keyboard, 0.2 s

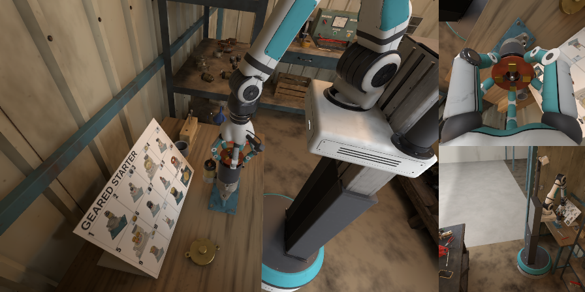R 86 486 462, 1 100 0, -94 1 35, 78, tips 0 -45 146, 44 -14 146, 29 39 146, -28 38 147, -43 -14 146. Camera 1498, 6 70 72, 100 -8 0

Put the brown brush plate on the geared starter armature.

> f8 w1 x15
